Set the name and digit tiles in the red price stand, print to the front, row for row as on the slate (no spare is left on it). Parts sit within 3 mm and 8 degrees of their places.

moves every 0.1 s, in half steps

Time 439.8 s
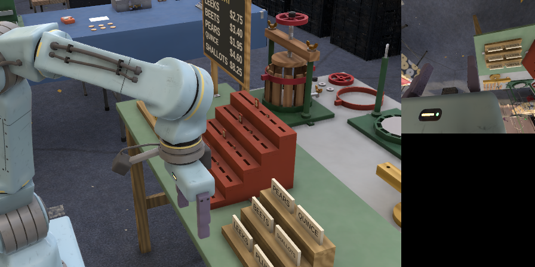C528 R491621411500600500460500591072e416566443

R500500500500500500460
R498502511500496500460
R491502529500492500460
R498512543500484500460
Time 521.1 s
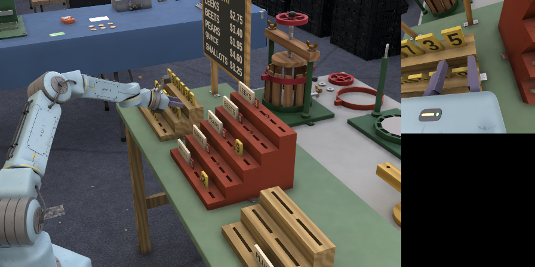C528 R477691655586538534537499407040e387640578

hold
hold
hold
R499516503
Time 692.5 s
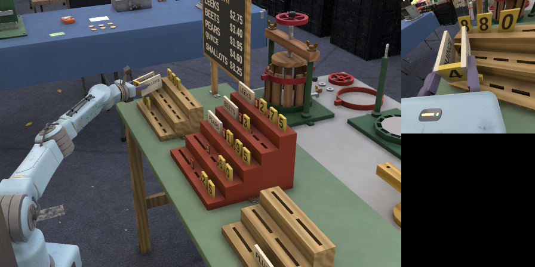C528 R440691702573508568568499427048e379689589

R500480500
R500480500
R502468493
R506452481
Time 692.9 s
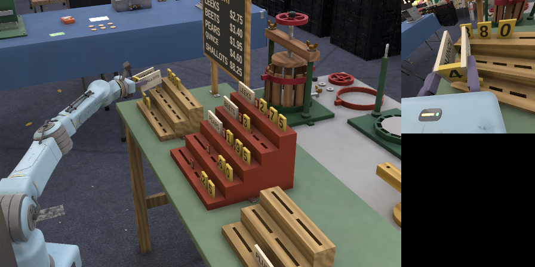C528 R440686702573507568568500427048e378687590

R514448466
R521462450
R527476442
R532480432
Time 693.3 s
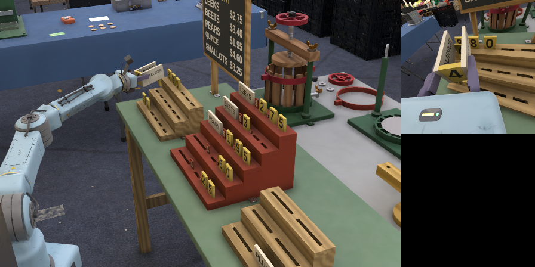C528 R443678694573507568568500427048e364677588

R542480418501500502500
R547482410
R550486407
R550488407
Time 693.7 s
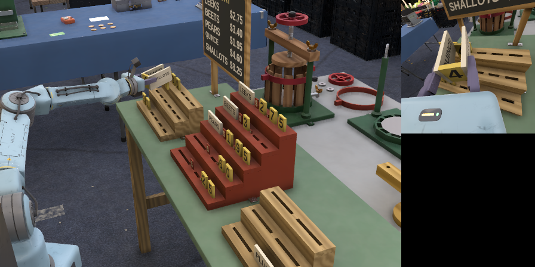C528 R453673673572507568569500427048e358655583

R550484407
R550484407500500500500e529412469
R551486408
R550484407
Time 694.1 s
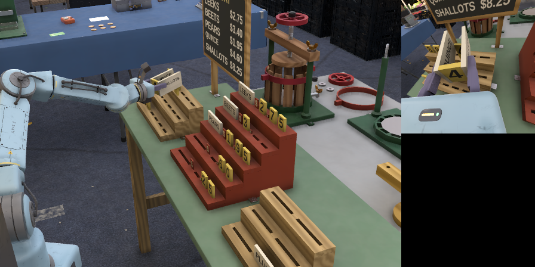C528 R464670653572507569569500428048e363636577

R550484407500500500500
R550484407
R551484408500500500500
R549484409e550446462
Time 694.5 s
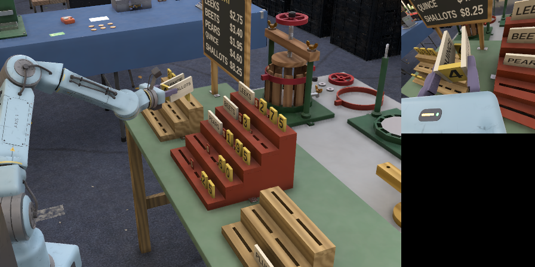C528 R475667633572507569569500428048e372624570

R550484407
R550482407500500500500
R549484409
R550484407
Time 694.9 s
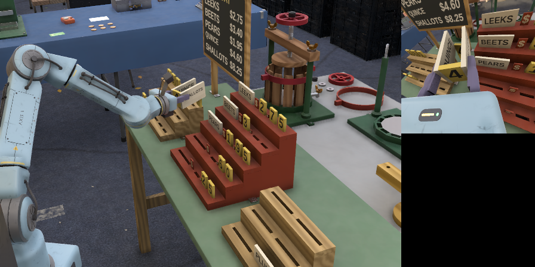C528 R486663613572508569569500428048e383614561

R548484407
R548484407
R549484409500498500500
R551484408
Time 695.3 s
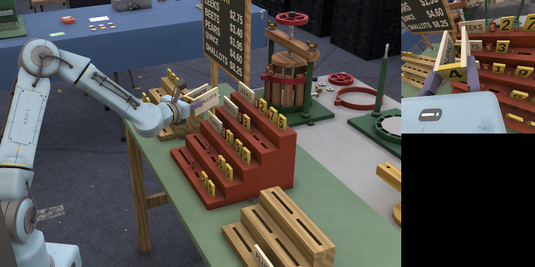C528 R496660593571508570570500429048e394607552

R554486410
R557490413
R565494418
R576498425
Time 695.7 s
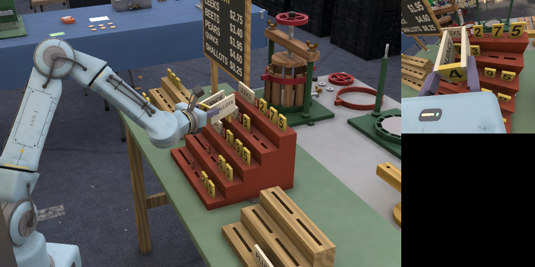C528 R509658574571508570570500429048e407605545

R582502438
R579510452
R563522468
R541528484
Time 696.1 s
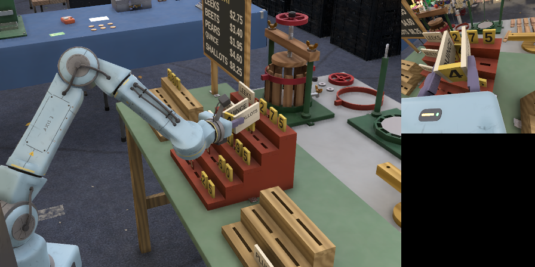C528 R525660563571508570570500429048e423611542

R519520493
R504510499
R498504501
R498502501500498500500
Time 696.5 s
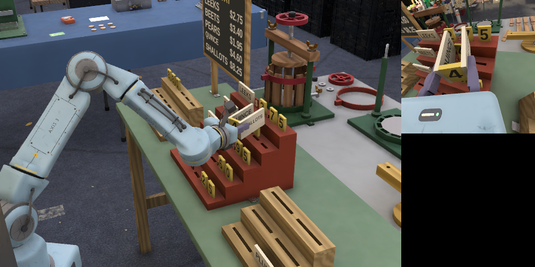C528 R528663562571508570570500429048e426613543

hold
hold
hold
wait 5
R503504501
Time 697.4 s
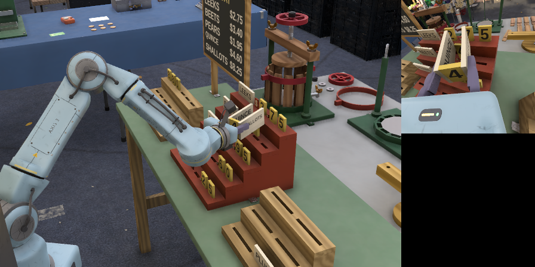C528 R528663562570508571571500429048e426613543

R503510503
R503512503498500501500
R503510501
R503510501
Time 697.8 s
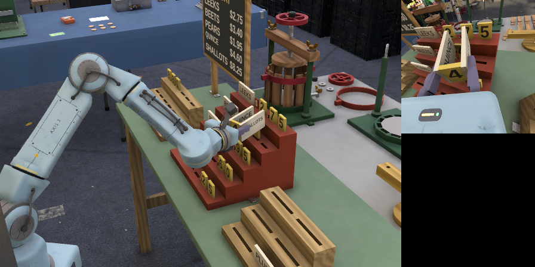C528 R528665562570509570571500429048e427615544

R500512500
R500512500
R500512500
R500512500
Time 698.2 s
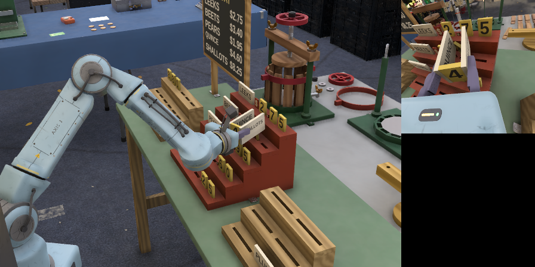C528 R528668563570509570571500429048e428616544

R500510500
R500506500
hold
hold
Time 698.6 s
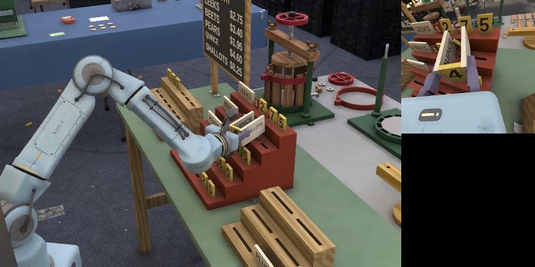C528 R528670562570509570571500429048e429617544

R500500500500498500500
R504498499500492500500
R511498496500484500500
R517500494500476500500
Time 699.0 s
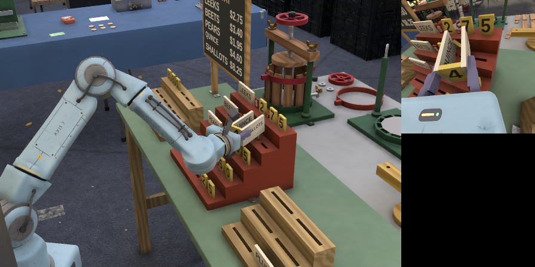C528 R529669562566509575575500434048e432617542

R519500493500470500500
R517500494500474500500
R513500494500480500500
R506500498500488500500
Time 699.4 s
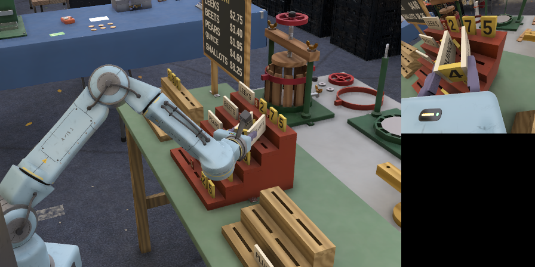C528 R533670561551509586586500449048e441620536

hold
hold
hold
hold
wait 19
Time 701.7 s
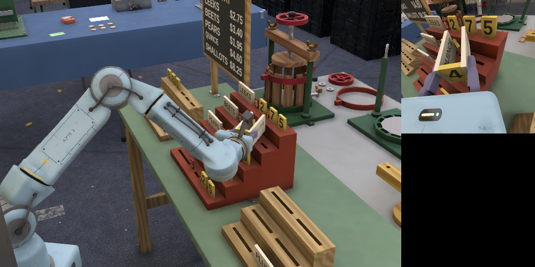C528 R533670561549509587587500451048e442620535

R500476500
R499452503
R493438511
R486440528
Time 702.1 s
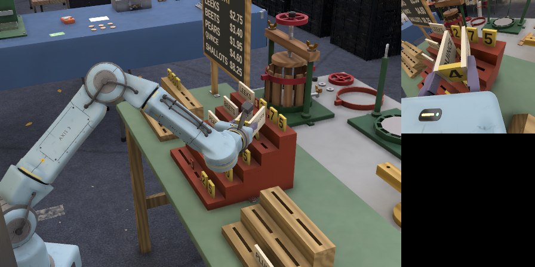C528 R533663561549509587587500451048e438617534

R475452557
R463468584
R454488594499502503500
R450502593
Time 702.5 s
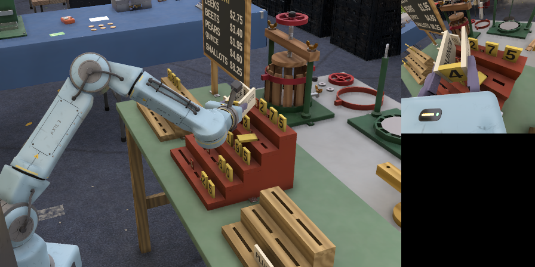C528 R525654578549510586587500450048e427612541

R448508594498500501500
R449510592498500501500
R447510592
R448512594498502501500
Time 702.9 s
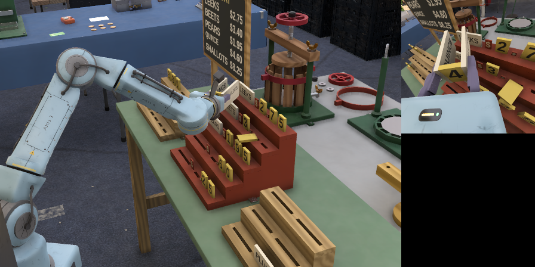C528 R514656598550511586587500450048e416613550

R450512593496502501500
R447510592
R449508592499500503500
R448510594e453524542
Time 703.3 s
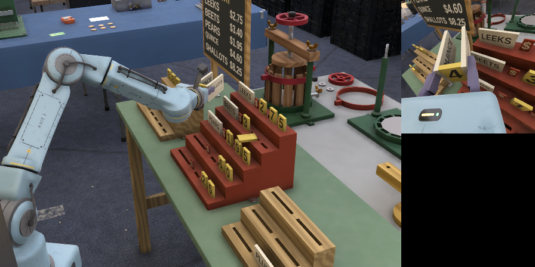C528 R502658619550514585586500449048e405616558

R447512592498500501500
R447510592
R449510592
R449510592498500501500
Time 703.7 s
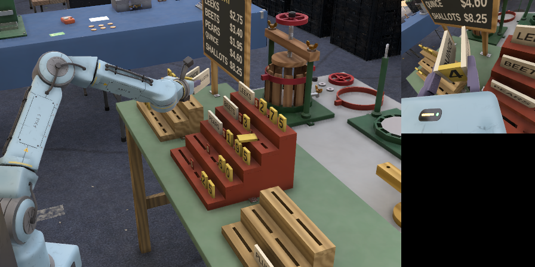C528 R491661639551515585586500449048e395622567

R448510594
R448510594499500503500
R448512594
R449512592
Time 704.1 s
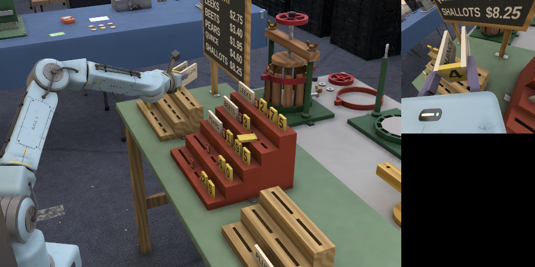C528 R481663657550517585586500449048e389630574

R452516593498500501500
R457518589
R465522576
R473526558
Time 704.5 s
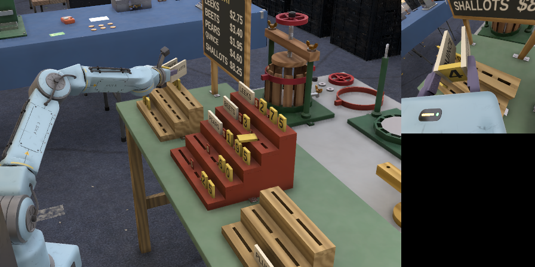C528 R470668678551518584586500448048e387641579

R487522530
R496512508
R500506500500500500500
hold
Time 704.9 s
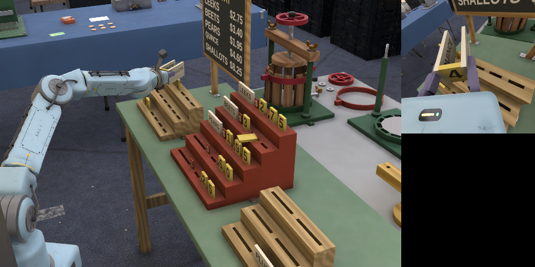C528 R468671682551518584586500448048e387645581

hold
hold
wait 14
R500502500
R500506500
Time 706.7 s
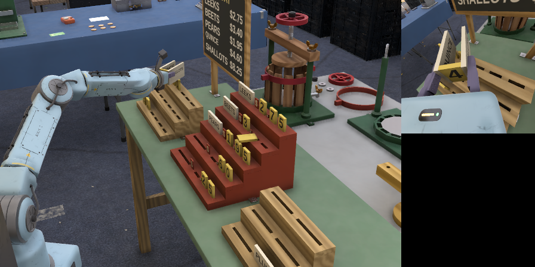C528 R468672682551518584586500448048e387645581

R500510500
R498510501
R498510501
R500512500
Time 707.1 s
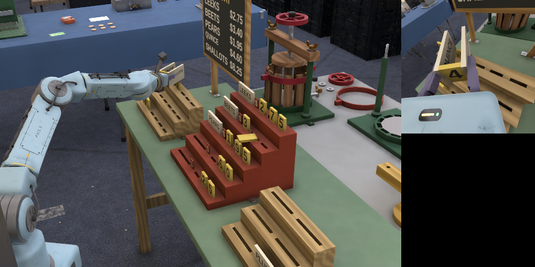C528 R468674682551518584586500448048e387647582

R502512499
R500512500
R498512501
R500512500
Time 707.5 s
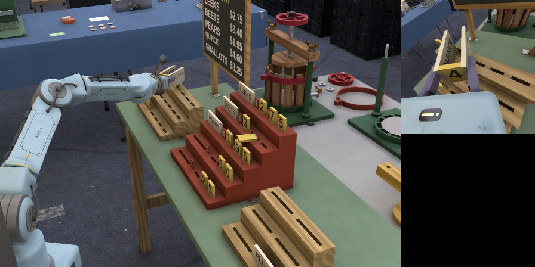C528 R468677683551518584586500448048e386649583

R502510499
R502510499
R500512500
hold
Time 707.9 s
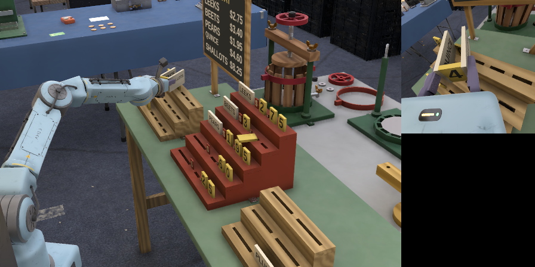C528 R468679682551518584586500448048e386651584

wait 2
R500500500
hold
R496500501500506500500
R491500503500514500500
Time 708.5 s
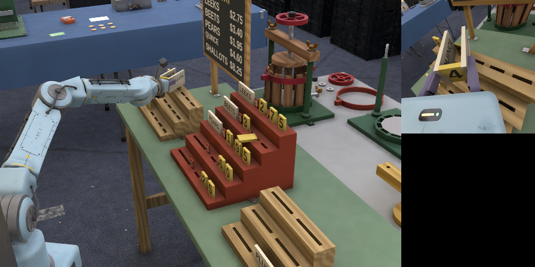C528 R468679682552518583585500447048e385651584

R483500506499524498500
R483500506499530498500
R481500507502528499500
R485500505502524499500
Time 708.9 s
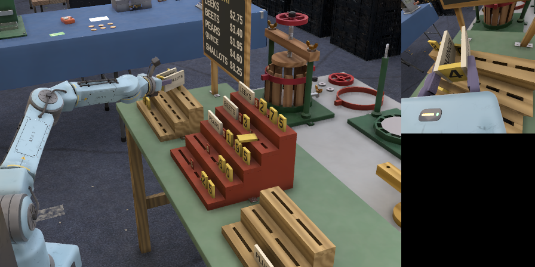C528 R465679684567518572573500432048e377658586

R489500504500516500500
hold
hold
R500496500
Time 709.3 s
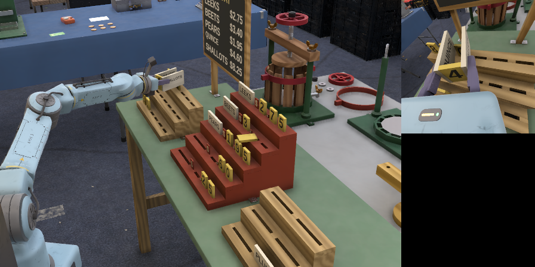C528 R463679684572518567568500427048e376660587

R500492500
R500486500
R500482500
R500480500
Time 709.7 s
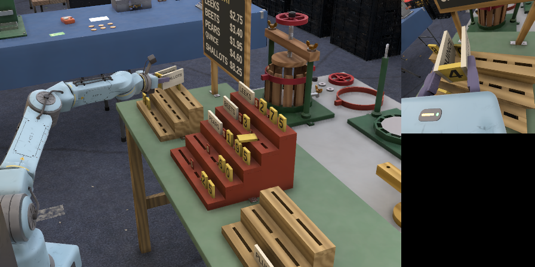C528 R463677684572518567568500427048e376658586

R501476497
R506462487
R513448470
R522450442
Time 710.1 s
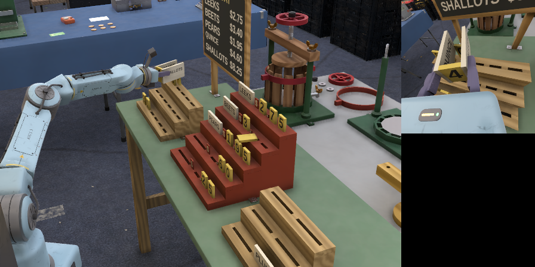C528 R465669681572518567568500427048e377651584

R532464419
R537476405
R541488403500500500500
R540492402e497448473
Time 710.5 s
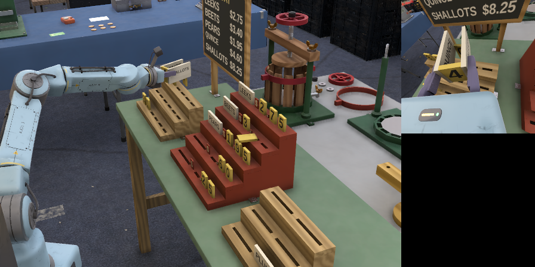C528 R472663662572518567569500427048e372639579

R542492401e507448472
R540492402501500502500e510454473
R541494403e514458474
R540492402500500500500e520456472
